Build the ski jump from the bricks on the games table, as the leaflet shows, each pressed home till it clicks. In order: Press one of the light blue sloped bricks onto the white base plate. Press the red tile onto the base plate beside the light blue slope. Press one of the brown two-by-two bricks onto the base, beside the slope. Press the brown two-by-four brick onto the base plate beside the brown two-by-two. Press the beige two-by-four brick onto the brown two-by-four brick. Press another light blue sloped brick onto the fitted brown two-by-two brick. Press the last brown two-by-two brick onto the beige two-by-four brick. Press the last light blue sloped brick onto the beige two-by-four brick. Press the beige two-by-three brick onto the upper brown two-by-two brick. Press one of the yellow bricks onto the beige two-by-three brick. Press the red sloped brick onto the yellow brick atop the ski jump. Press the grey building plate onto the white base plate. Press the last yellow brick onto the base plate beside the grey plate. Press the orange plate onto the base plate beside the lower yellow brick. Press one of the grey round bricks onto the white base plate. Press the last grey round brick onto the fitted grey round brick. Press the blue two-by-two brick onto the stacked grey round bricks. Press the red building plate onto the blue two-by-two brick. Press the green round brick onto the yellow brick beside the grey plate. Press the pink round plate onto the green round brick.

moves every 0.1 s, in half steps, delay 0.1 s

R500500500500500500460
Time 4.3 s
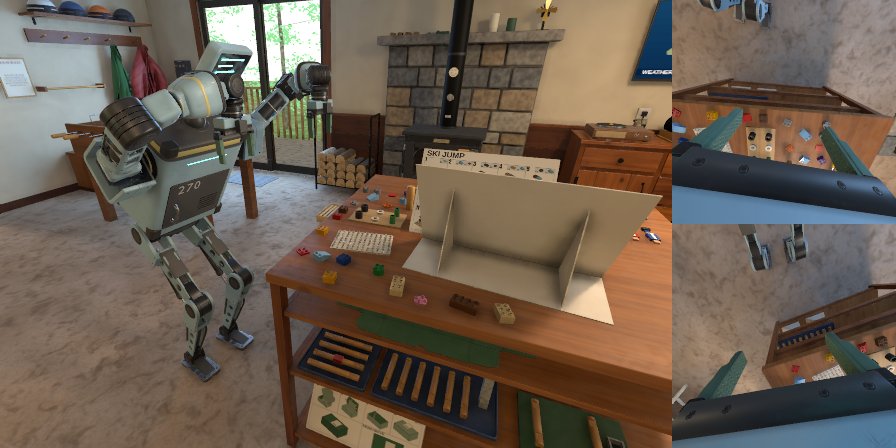C525 R421568521500600500554500584110e380531459 L485563597501600499553500585110e449523664

R497504492500500500460
R490508481500500500460
R481516457500500500460
R471526436500500500470
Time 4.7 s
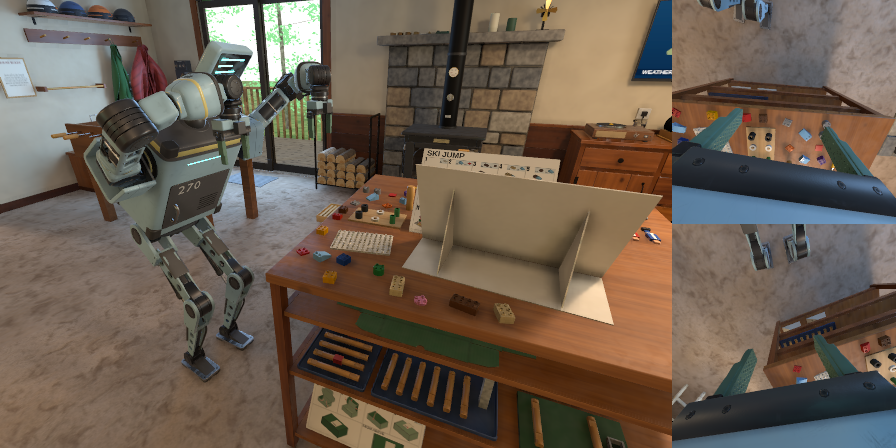C525 R420569518500600500554500584073e379531457 L485563597501600499553500585110e449523664

R465534421e441534439
R461536413e429536438
R459538409e423542440
R459538409e421546446
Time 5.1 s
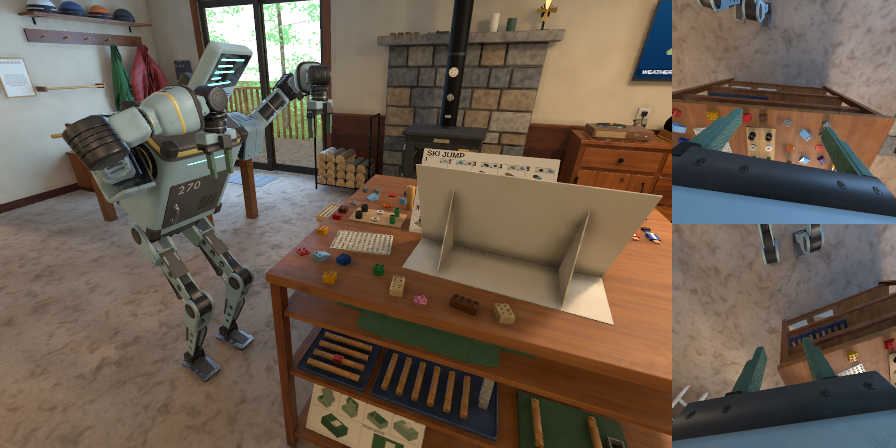C525 R412576501500600500554500584050e367539445 L485563597501600499553500585110e449523664

R461538409e416548451
R461536409e415544461
R459538409500498500500e411548467
R459542409e410546475
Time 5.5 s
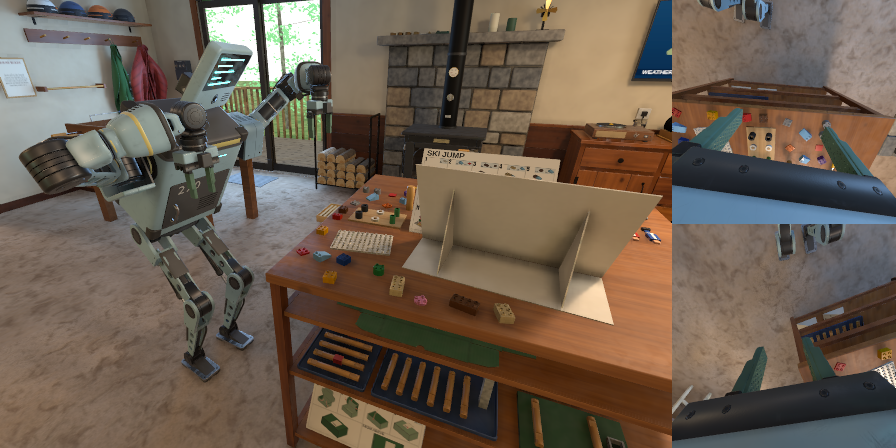C525 R402586478500600500553500585050e344552432 L485563597501600499553500585110e449523664

R463548417
R468554430
R478552450
R490540473
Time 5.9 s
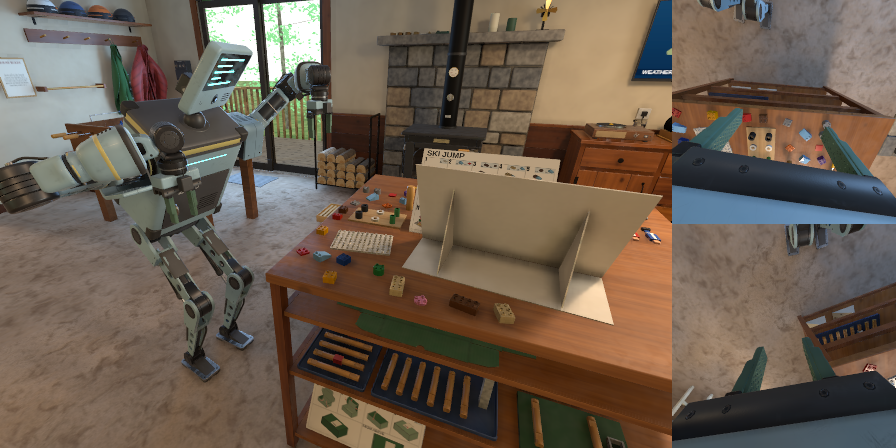C525 R395596464500600501553499585050e331559430 L485563597501600499553500585110e449523664

R497524490
hold
R500502500
hold
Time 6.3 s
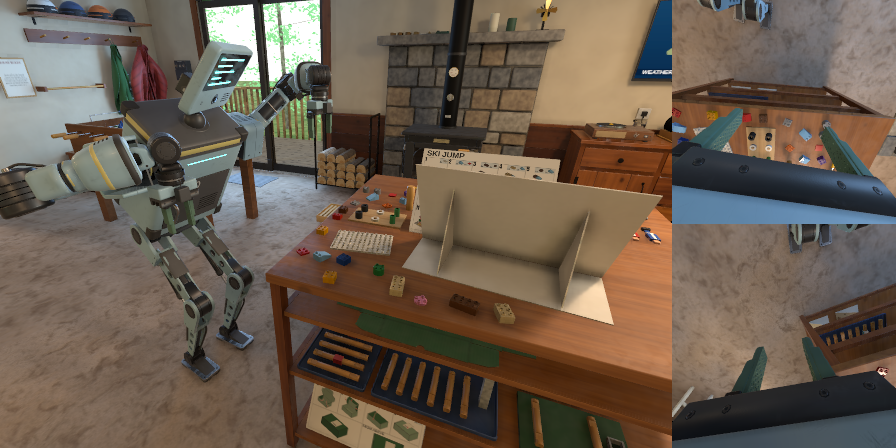C525 R394600462500600500553500585050e327562430 L485563597501600499553500585110e449523664

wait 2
L500500502
L500500506500498500500
L503502512500496500500
L503502516498494500500
L504502520498492498500e487504517
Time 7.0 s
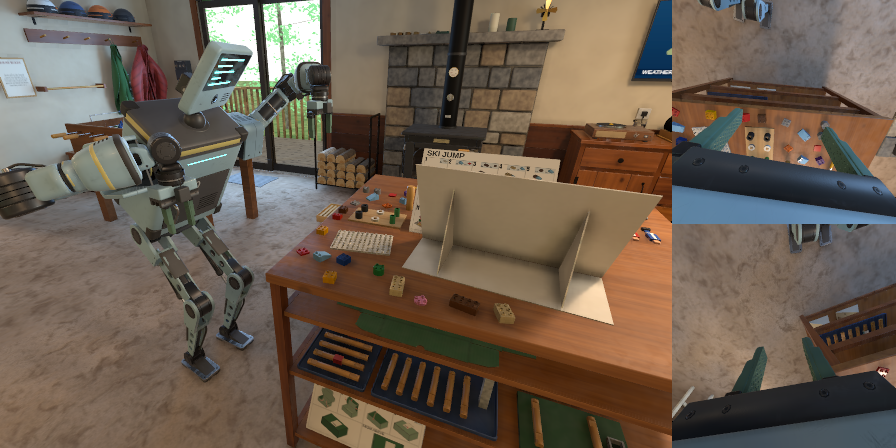C525 R394600462500600500553500585050e327562430 L486563598501600500552500585110e449523665

L504502526498492498500e484504519
L504504530498490500500e486508523
L505506534496488500500e486514527
L505510538496488500500e484518529
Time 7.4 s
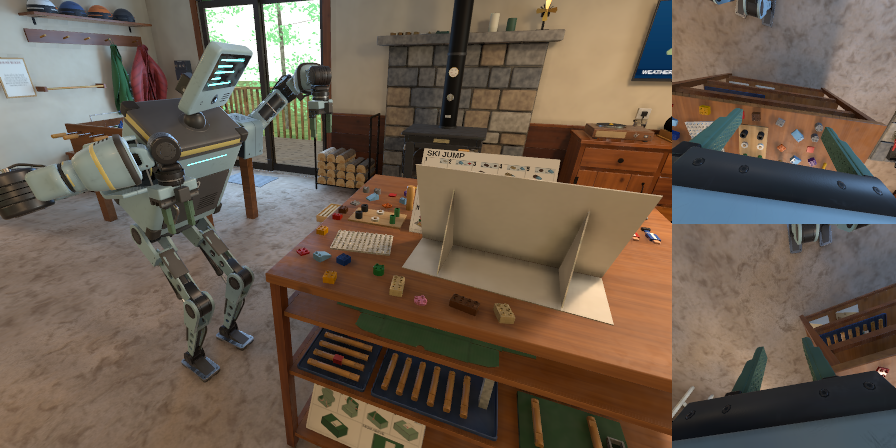C525 R394600462500600500553500585050e327562430 L486563604502600498546501589110e446525669

L503512540496486500500e482522532
L501514540496486502500e483524534
L499518540494486502500e483528534
L499522540494486502500e485532533
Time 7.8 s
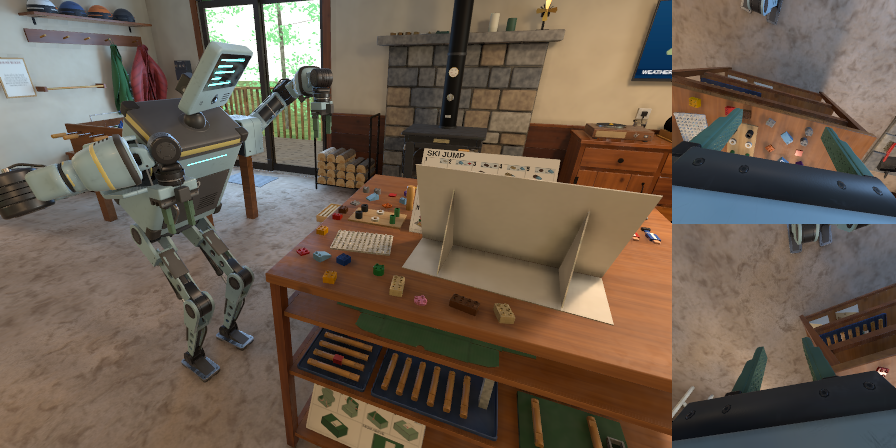C525 R394600462500600500553500585050e327562430 L487566613501600494536506593110e441531678

L499526538494486504500e487536533
L499530532492486505500e488540531
L496534526492488505500e490544529
L496536522493490507500e492546527
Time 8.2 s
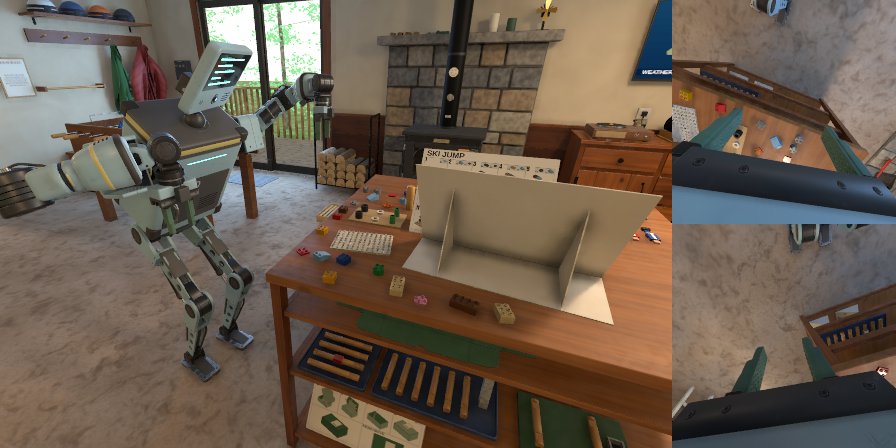C525 R394600462500600500553500585050e327562430 L487573621499599488525512596110e439540685

L493540517491492507500e496548522
L493542509491494507500e501552518
L492542499493496509500e507552513
L491542491493496509500e513552507
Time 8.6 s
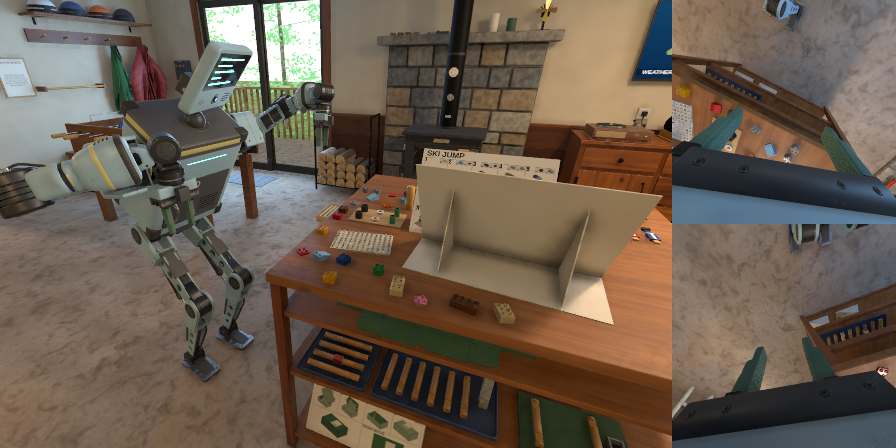C525 R394600462500600500553500585050e327562430 L486580624496598481520519596110e438549689

L491542483493500507500e514550503
L490540475493502507500e520554498
L489538469495504506500e525548492
L489534463496506506500e531544487
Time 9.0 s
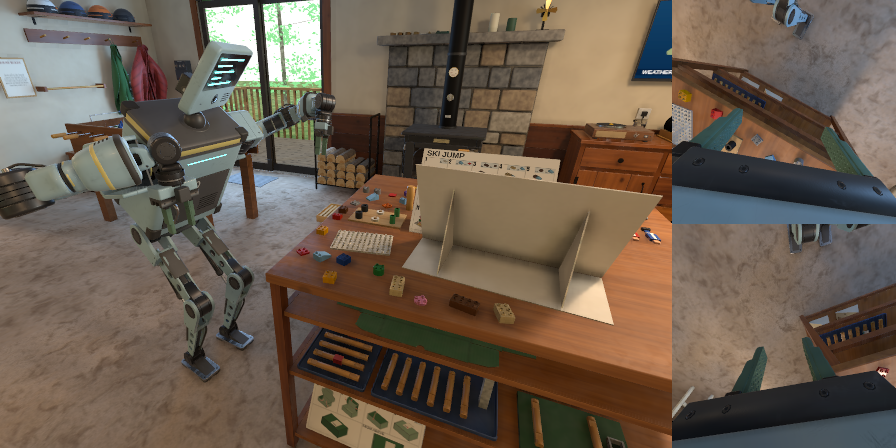C525 R394600462500600500553500585050e327562430 L484590620489596475518527595110e443562689

L486532457496508504500e533538483
L488526455498510502500e532534479
L486522453500512502500e536532475
L486518451500512502500
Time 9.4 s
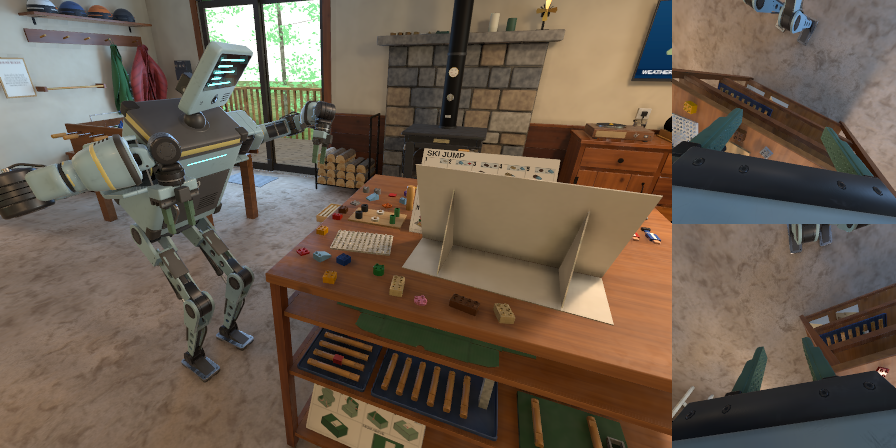C525 R394600462500600500553500585050e327562429 L481596612485595474522529593110e448569686

L484516453502512500500
L484512453504514498500e537516467
L484508455506514496500
L485504459505512494500e531490467
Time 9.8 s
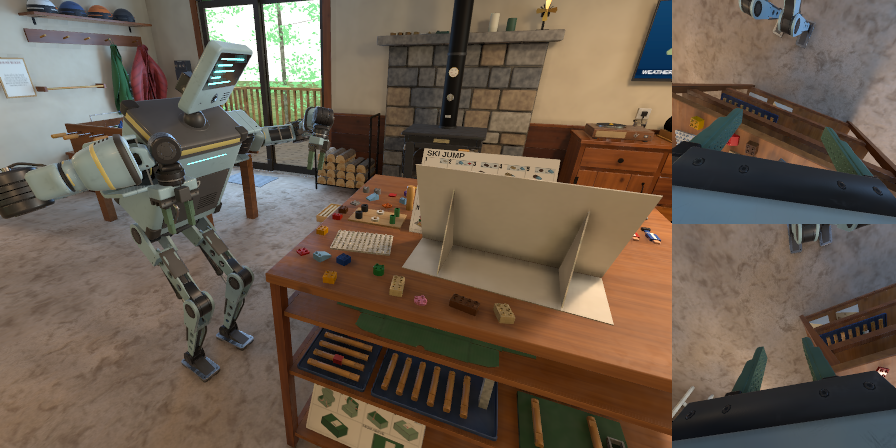C525 R394600462500600500553500585050e327562430 L478600601483596477531527591110e457575679

L485506463507512493500e526468476
L487502467507512493500e524468474
L487500469509512491500e526474470
L490498473507510491500e522478472
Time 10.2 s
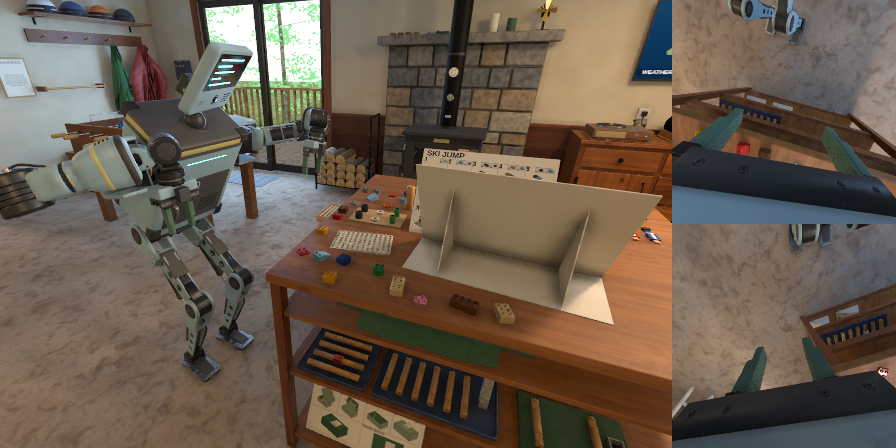C525 R394600462500600500553500585050e327562430 L475601592486598485542519589110e464570670

L490500477507508491500e520480474
L490500481509508491500e518480474
Re496496500 L493498485509508491500e514478477
L495498488507506491500e510480479
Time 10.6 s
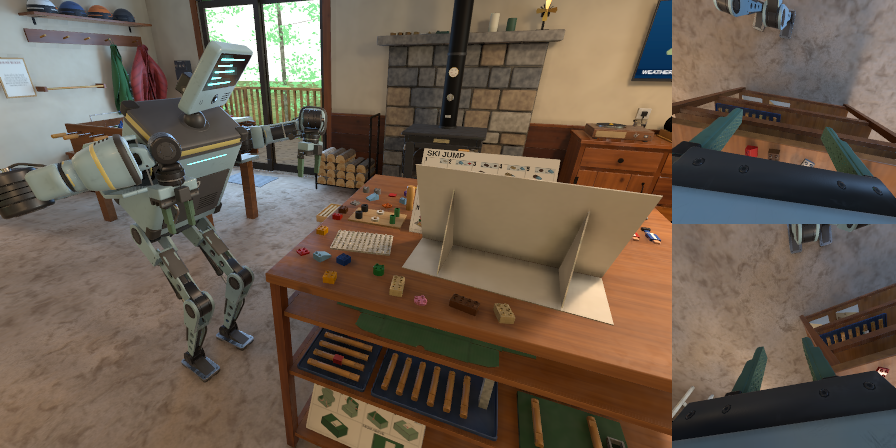C525 R394600462500600500553500585050e327562430 L473601588491599492548512587110e467566666

L495498490505506492500e509484481
L497496492505504494500e507480483
L498498494506504496500e505478486
L498498496504502496500
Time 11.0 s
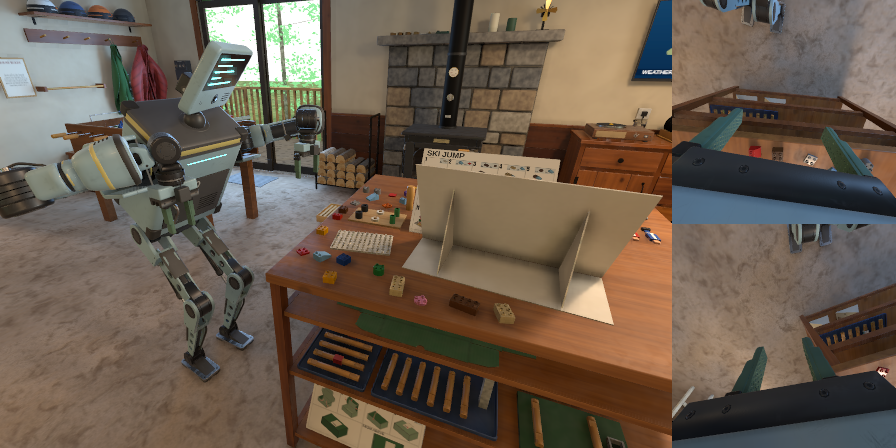C525 R394600462500600500553500585050e327562430 L472600585497600497552504585110e469562662

L498500498504502496500
L500500498
L500500498
hold
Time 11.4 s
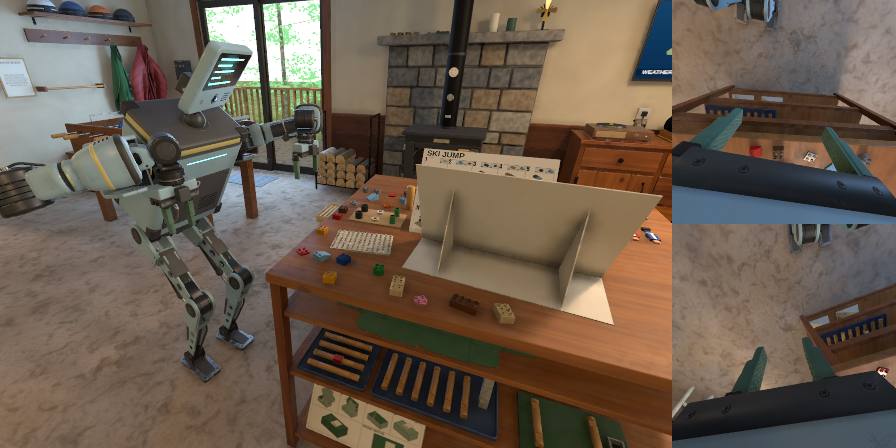C525 R394600462500600500553500585050e327562430 L471600585500600500553500585110e470560660

hold
B501500500
B508500503
B520501506
B533501511
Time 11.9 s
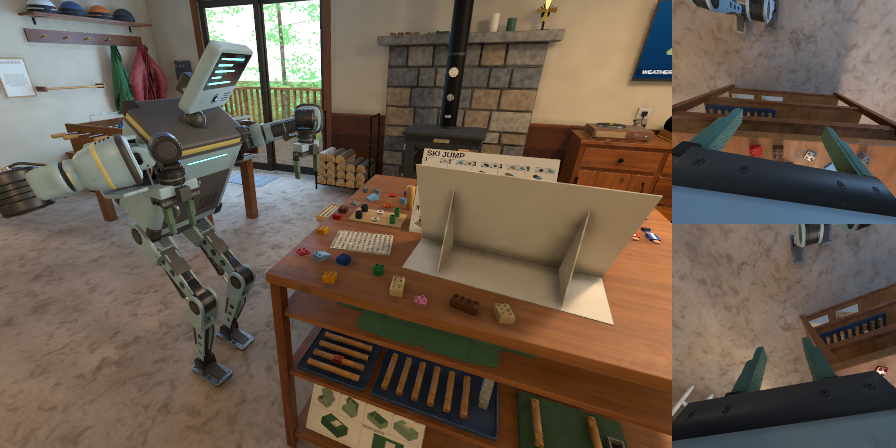C525 R396600461500600500553500585050e328562429 L473600584500600500553500585110e471560660

L508504497502500500500 B545502514
L504502498 B554502517
B560502519
B562502520
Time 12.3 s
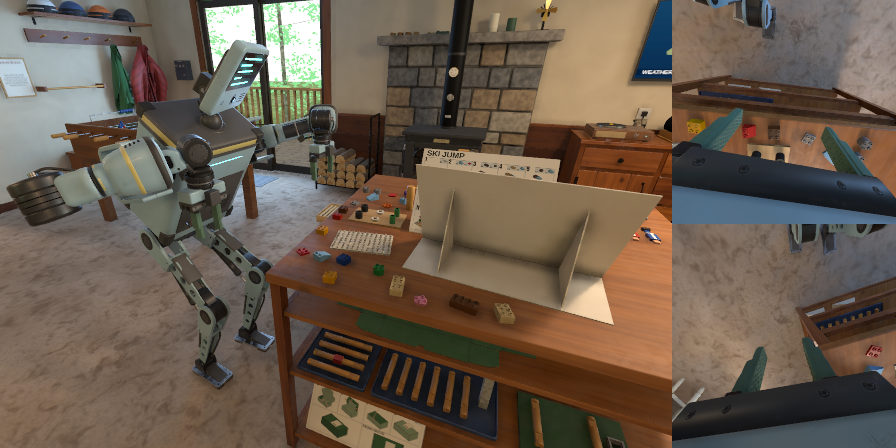C525 R420600453500600500549500587050e350562419 L490600580500600500549500587110e483560655

B562503520
B559503519
B552502517
B544501514
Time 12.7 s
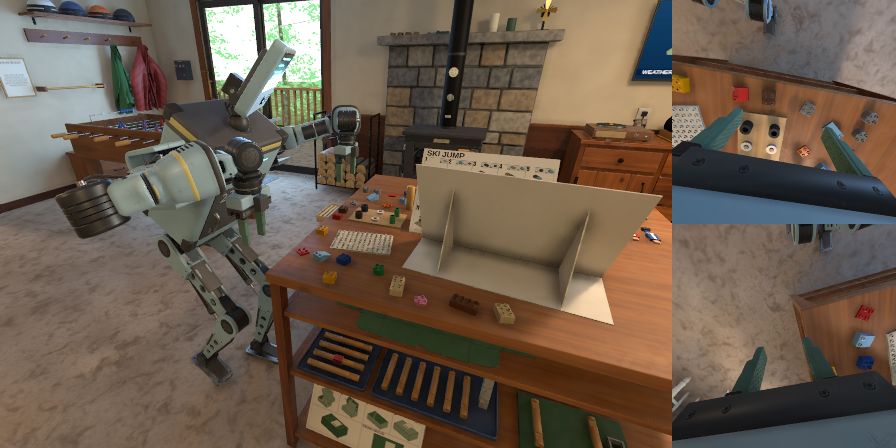C525 R451600445500600500544500590050e383562407 L514600575500600500544500590110e502560650

B533501510
B520501506
B507501503
hold
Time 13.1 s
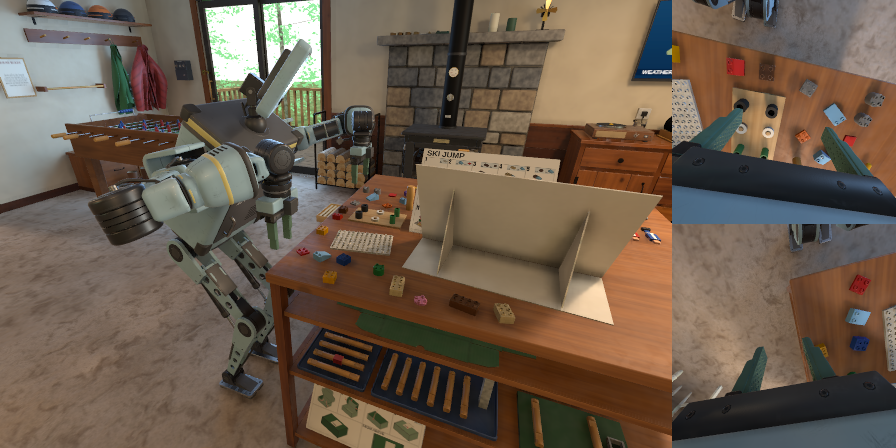C525 R465600441499600500541500591050e402562400 L525600573500600500541500591110e513560648

hold
hold
hold
hold
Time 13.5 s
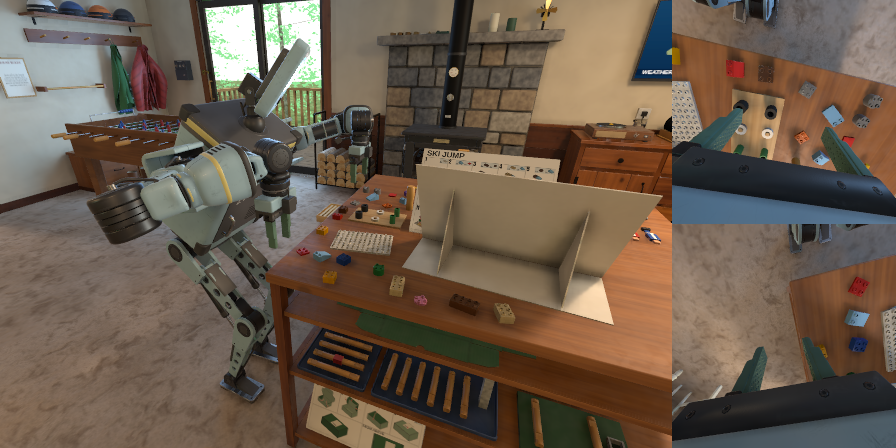C525 R464600441500600500541500591050e402562400 L524600574500600500541500591110e512560648

hold
R500500502500502500500
R506502506500510500500
R511506515500520500500
R518512527500536500500
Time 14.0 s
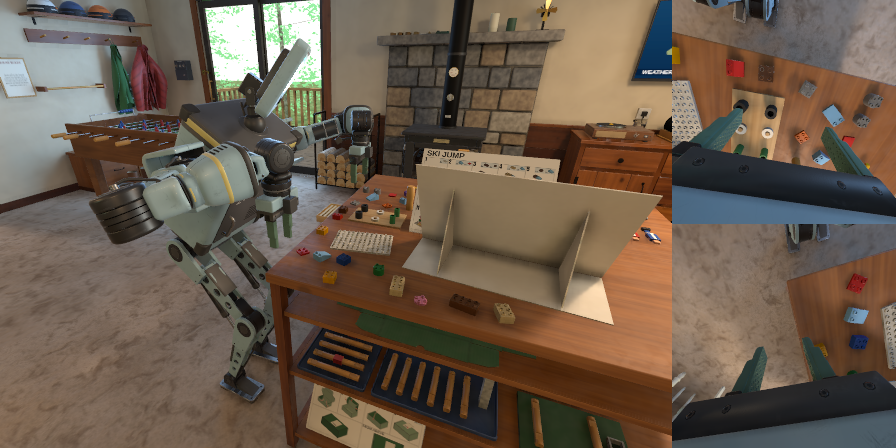C525 R465600442500600500546500589050e403562400 L524600574500600500541500591110e513560648

R524516537500552500500
R530516544500562500500
R531518548500566500500e551490511
R533520550500568500500e555486515
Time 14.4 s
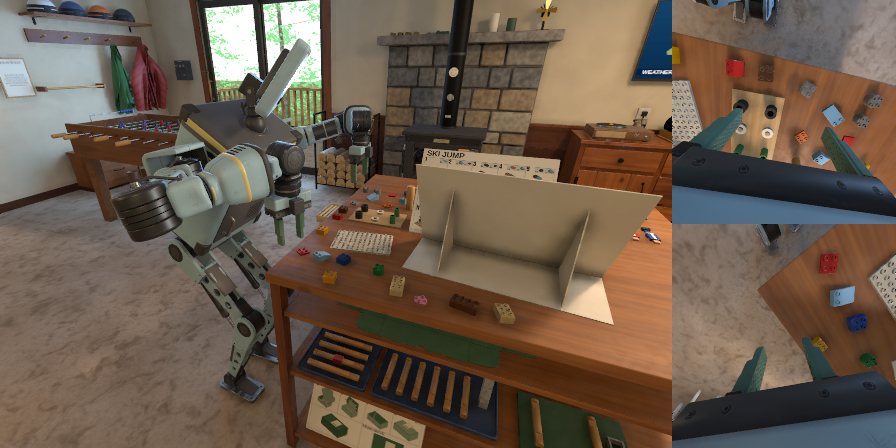C525 R471604451500600500577500564050e411561402 L524600574500600500541500591110e513560648

R533518548500570500500
R531518548502570500500
R531520548502568500500
R531520548500568498500
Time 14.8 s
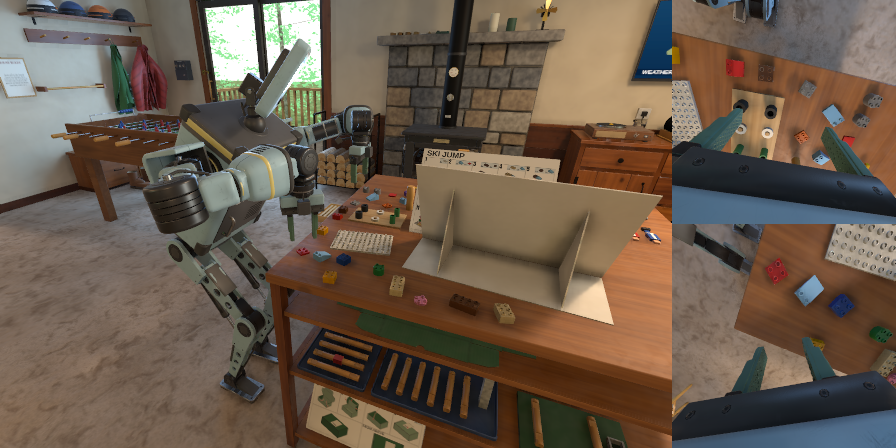C525 R478608461499600500598501517050e424559406 L524600574500600500541500591110e513560648

R531520548500568498500e551494525
R531524546500568500500e552494529
R532526544500568500500e549500527
R528530540500566500500e543506524
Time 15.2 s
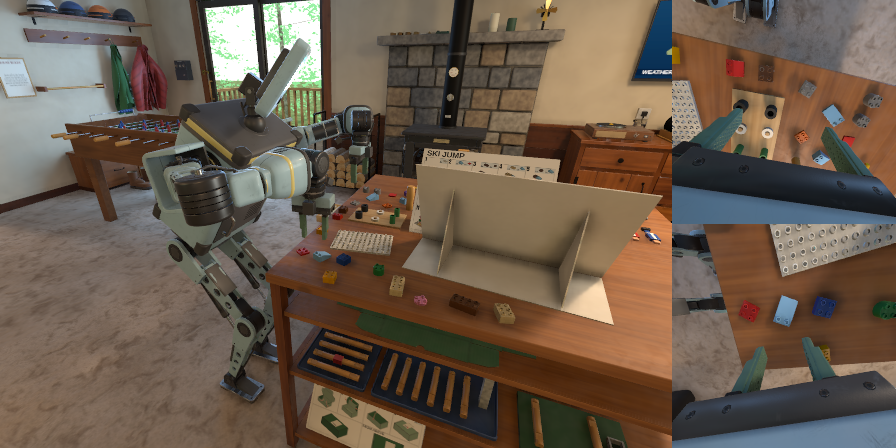C525 R485613471499600500594500467050e436558411 L524600574500600500541500591110e513560648

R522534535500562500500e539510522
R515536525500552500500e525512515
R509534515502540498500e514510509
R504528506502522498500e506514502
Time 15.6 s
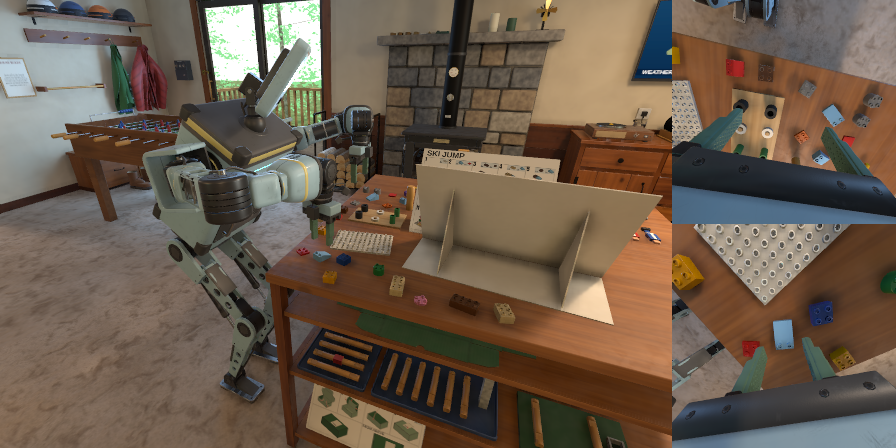C525 R489620478499600500572500431050e444560416 L524600574500600500541500591110e513560648

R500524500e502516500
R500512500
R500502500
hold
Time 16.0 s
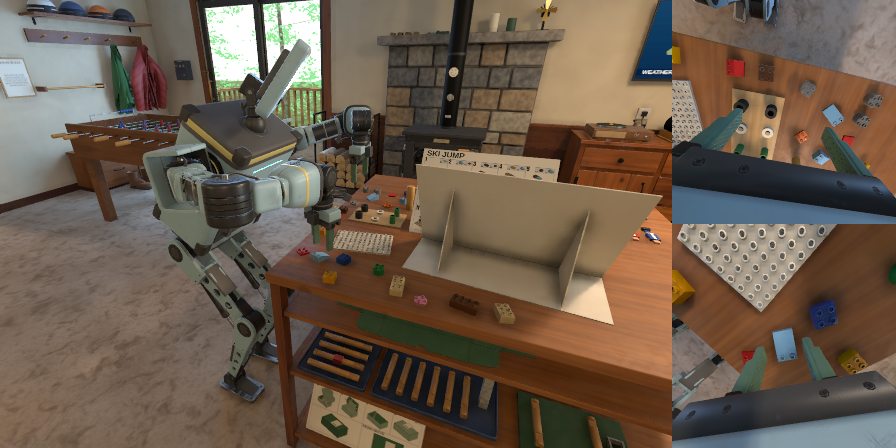C525 R490624478500600500568500426050e445563416 L524600574500600500541500591110e513560648

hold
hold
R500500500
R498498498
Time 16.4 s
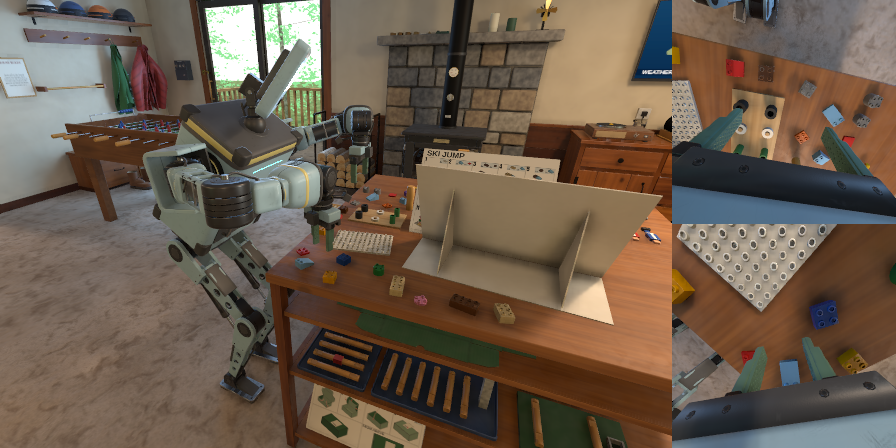C525 R489624478500600500568500427050e445563416 L524600574500600500541500591110e513560648

R494492496500502500500
R485486487498506500500
R473484478498508500500
R471492478500508500500
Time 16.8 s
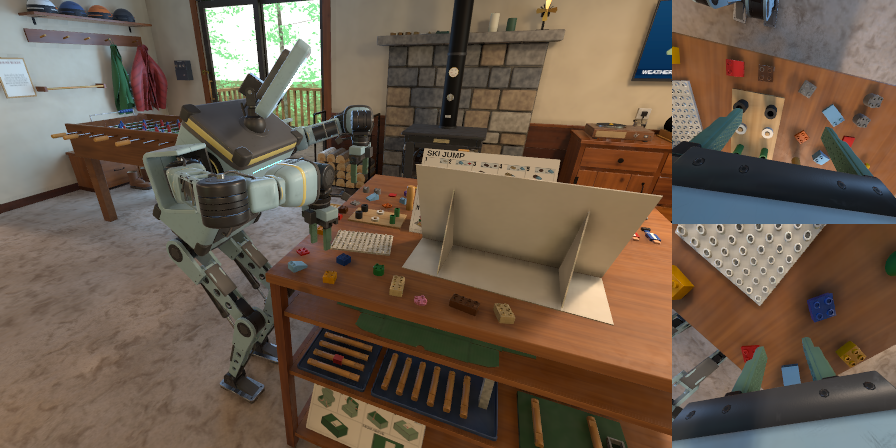C525 R487622476500600499566499425050e443562415 L524600574500600500541500591110e513560648

R479506483
R488514491500502502500
R496514496500502502500
R500510500
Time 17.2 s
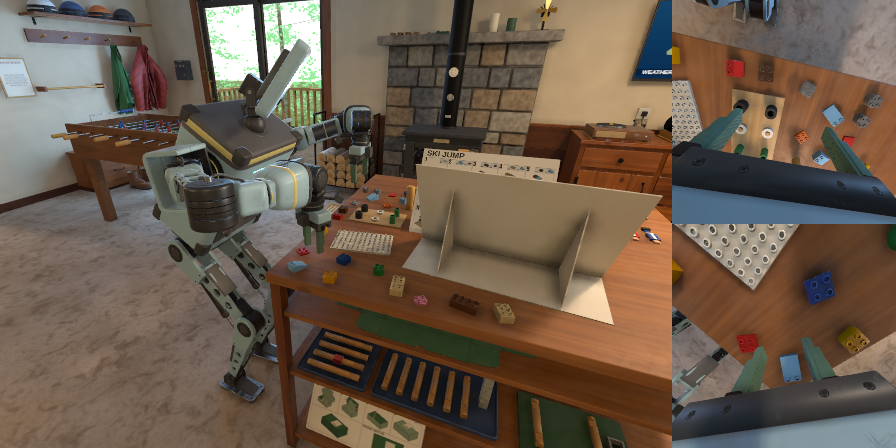C525 R483623473500600500563500423050e438563412 L524600574500600500541500591110e513560648

R500506500
hold
hold
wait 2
R492490494
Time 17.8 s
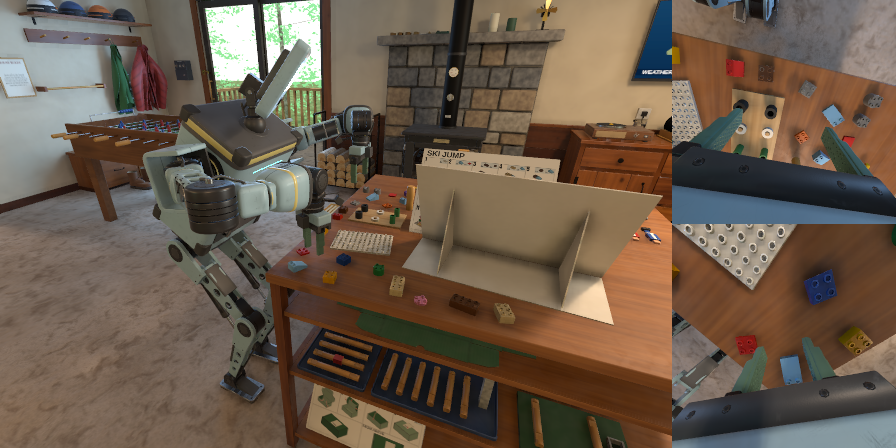C525 R483625473500600500563500422050e438563412 L524600574500600500541500591110e513560648

R483482485500502498500
R466480472
R448484461500504500500e436492468
R450496461e438498470
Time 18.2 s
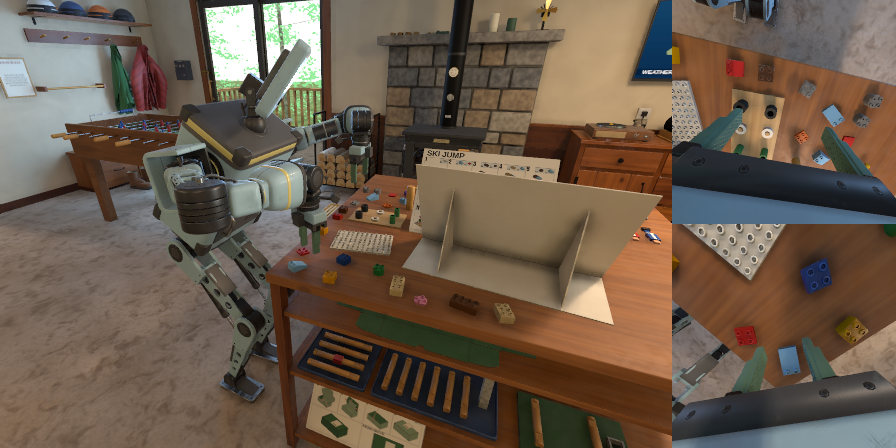C525 R479622470501600500562499422050e433562409 L524600574500600500541500591110e513560648

R462510472502502500500e451506479
R481520485
R494518494
R500512500
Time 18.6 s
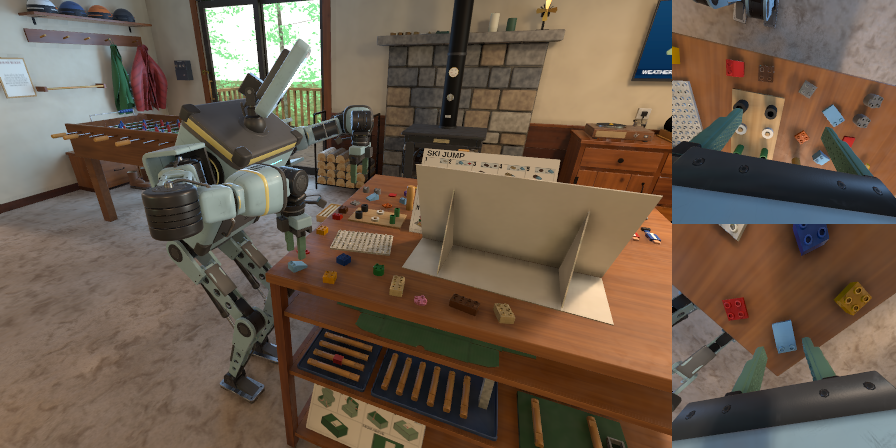C525 R471623464501600501561500421050e422564404 L524600574500600500541500591110e513560648

hold
R500502500
hold
hold
hold
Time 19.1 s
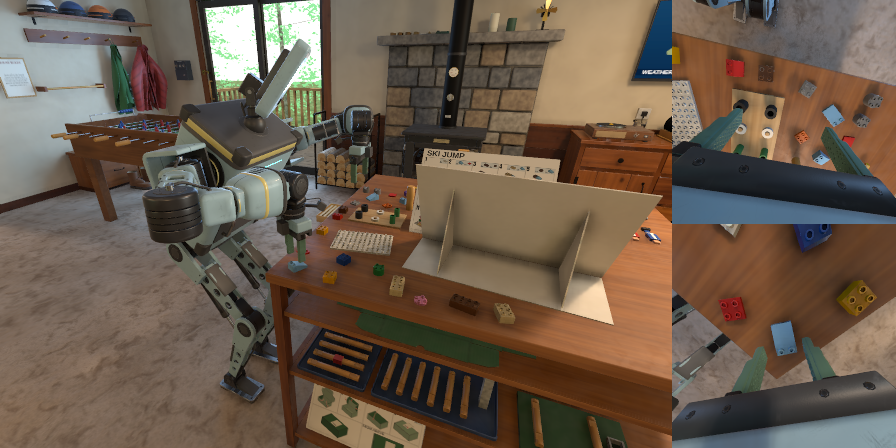C525 R471625464501600501561500421050e422564404 L524600574500600500541500591110e513560648

R502506500498500500500
R502516500
R502530500
R500540500500502502500
R500532500
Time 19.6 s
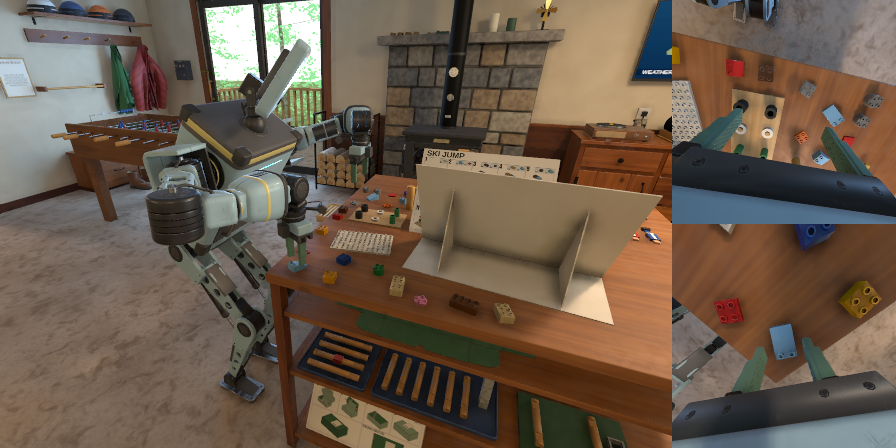C525 R471629464500600500561499421050e423567404 L524600574500600500541500591110e513560648

R500518500500500500500
R500506500
hold
hold
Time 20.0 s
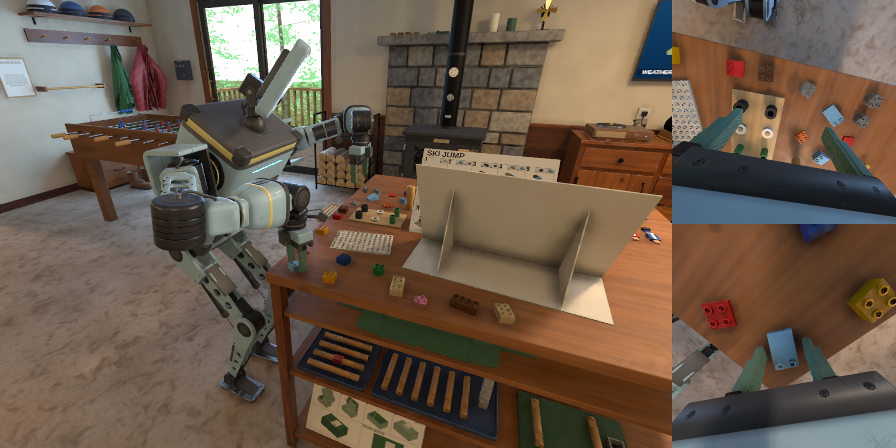C525 R471633463500600500561500420050e423568404 L524600574500600500541500591110e513560648

R500500500500500500460
R500500500500500500460
R500500500500500500460
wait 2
R500500500500500500462
hold
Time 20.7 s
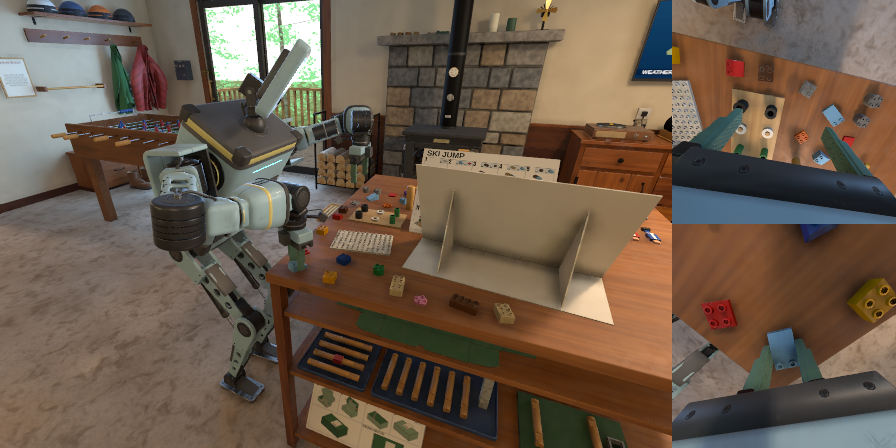C525 R471633463500600500561500420031e423568404 L524600574500600500541500591110e513560648

hold
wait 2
R500486500
R502472502500496500500
R508462506500476500500
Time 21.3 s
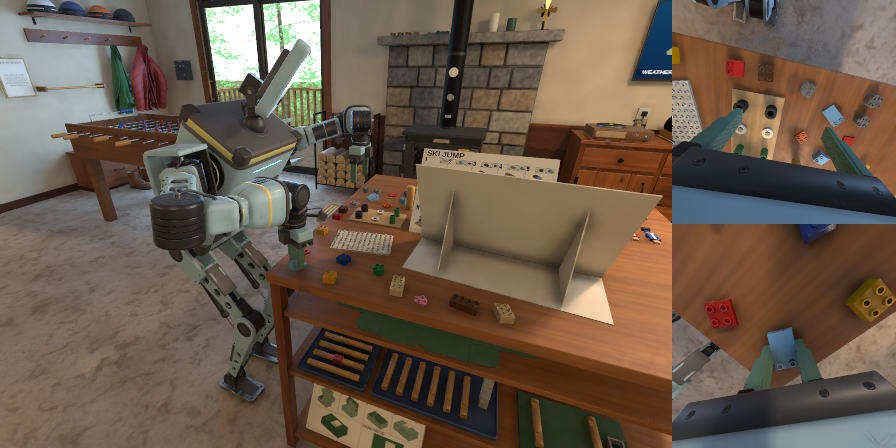C525 R471631463500600500561500421031e423568404 L524600574500600500541500591110e513560648

R515462513500456500500e516474507
R527466522500442500500e533474516
R536472530500438500500
R540478534500436500500
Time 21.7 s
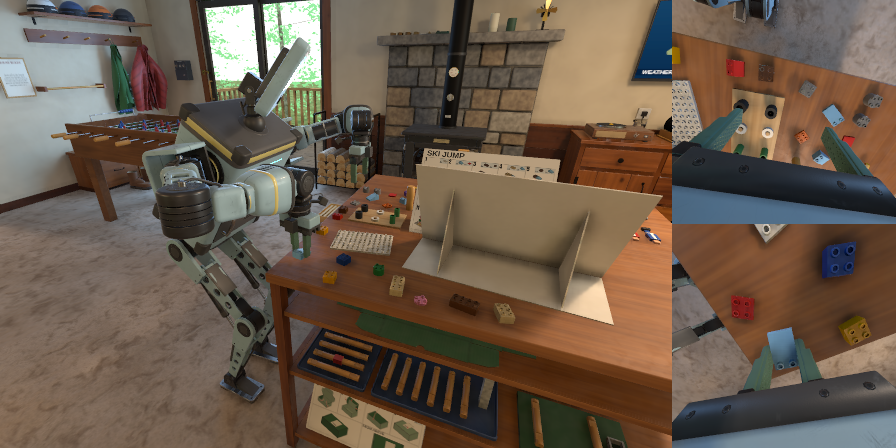C525 R475623467500600500584500446031e427563406 L524600574500600500541500591110e513560648

R542482534500434498500
R544488535500436500500
R544492537500436500500e550492531
R544492537500436498500
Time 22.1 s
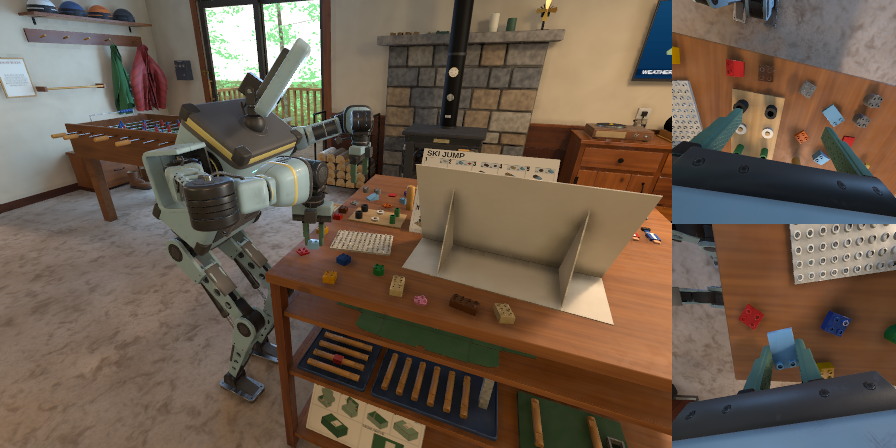C525 R485620475500600500600500492031e438562412 L524600574500600500541500591110e513560648

R544492537500436498500
R544492537500436500500
R544494537500434500500
R546494537500434498500
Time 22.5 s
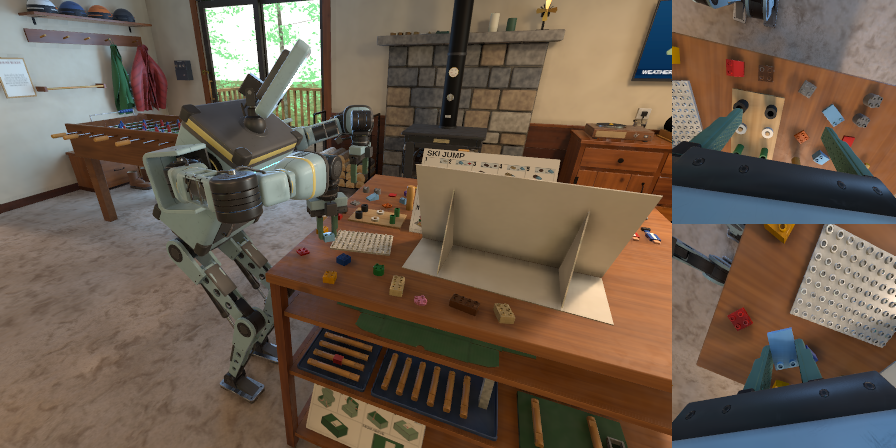C525 R494618483500600500592500540031e448561420 L524600574500600500541500591110e513560648

R544496537500436498500e538498538
R544500537500436500500
R544504537500436500500
R540512532500438498500
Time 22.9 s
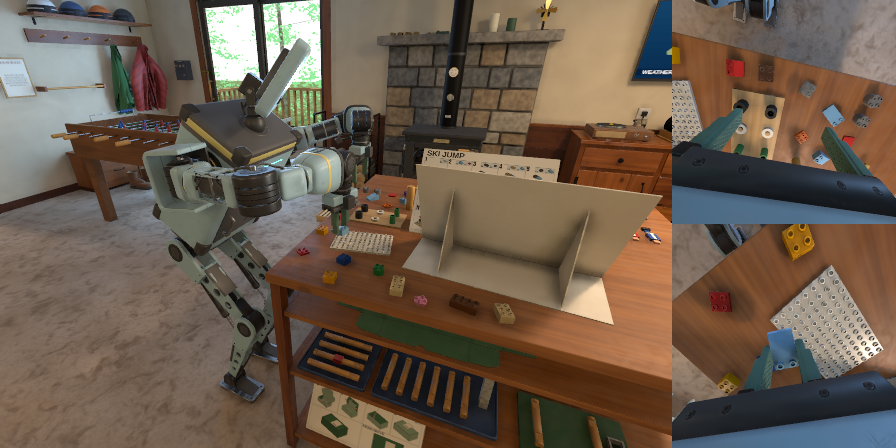C525 R504617491500600500562500578031e457562428 L524600574500600500541500591110e513560648

R534520528500444498500
R523528519500454500500
R512532509498466500500
R504528502500482498500
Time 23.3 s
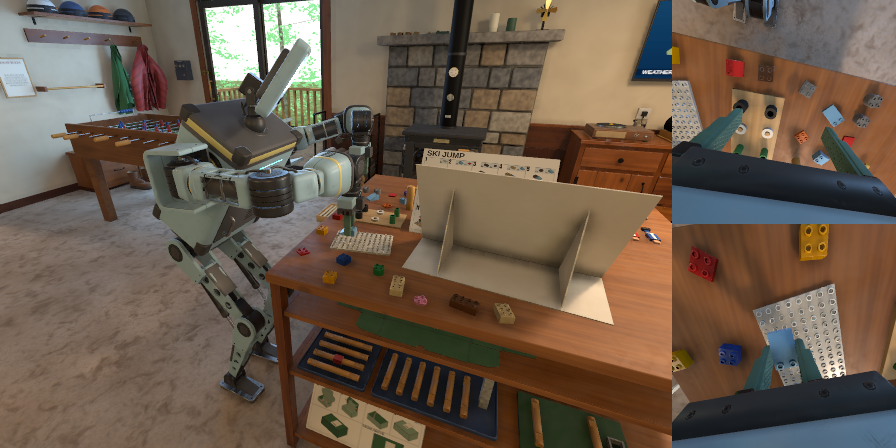C525 R511622496499600500528500596031e463565435 L524600574500600500541500591110e513560648

R500522500
R500514500500500500500
hold
hold
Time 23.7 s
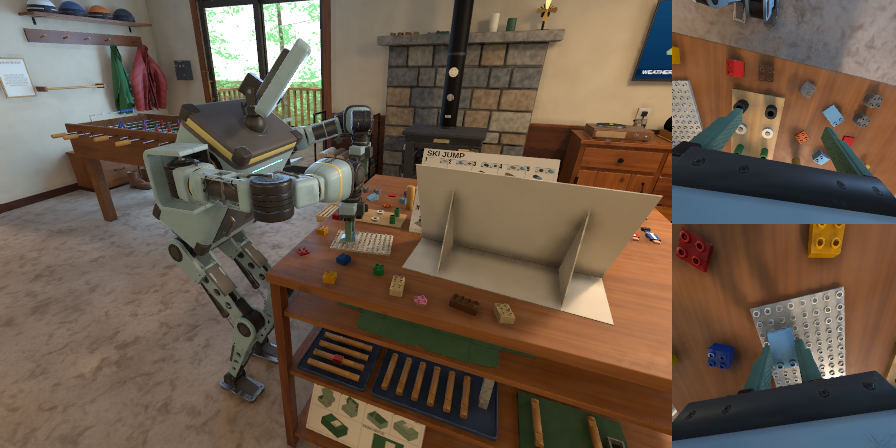C525 R511626496500600500523500597031e464568436 L524600574500600500541500591110e513560648

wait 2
R498506496
R496512494
R496514496500500502500
R498510498
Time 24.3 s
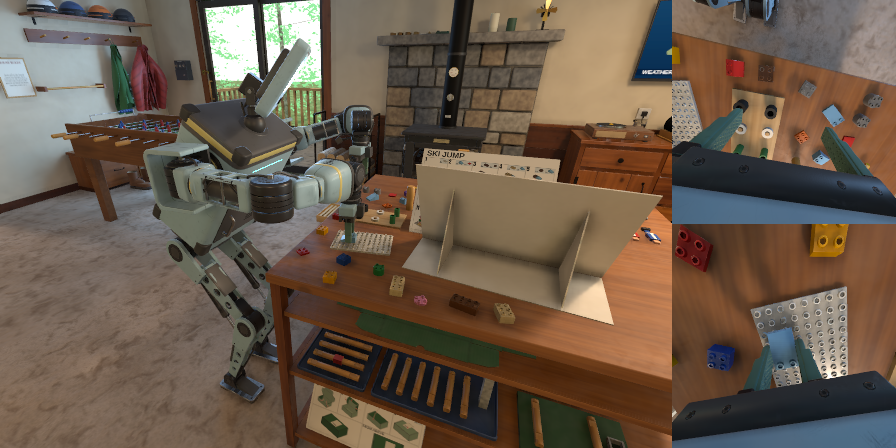C525 R511628495500600500523500597031e463569435 L524600574500600500541500591110e513560648

hold
hold
R500500500
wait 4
R500502500
R502504500
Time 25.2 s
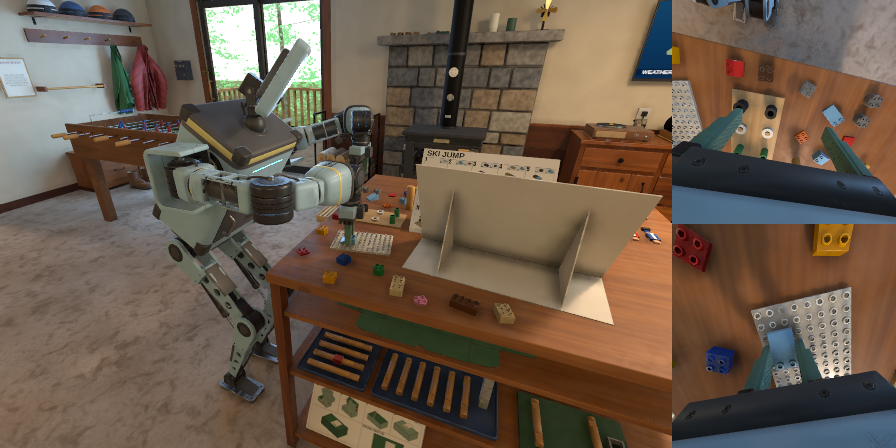C525 R510629495499600500523500597031e463569435 L524600574500600500541500591110e513560648

R502506500
R500506500
R500510500
R500514500
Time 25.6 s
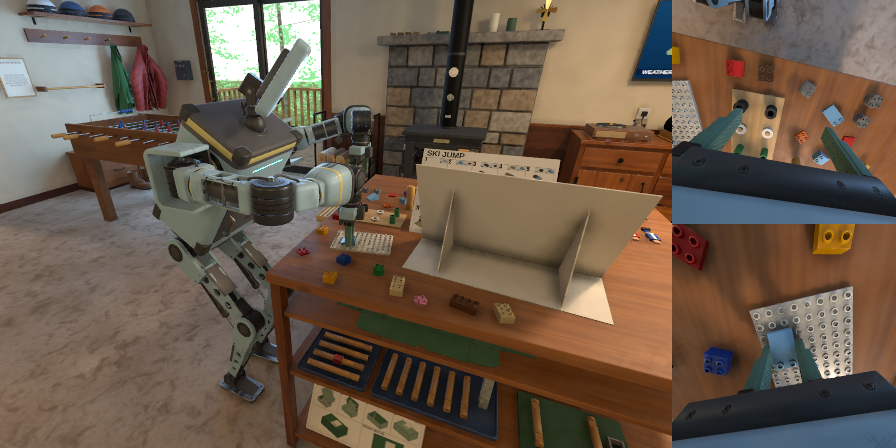C525 R511630495499600500523500597031e463570435 L524600574500600500541500591110e513560648

R500522500
R500528500
R500522500
R500522500
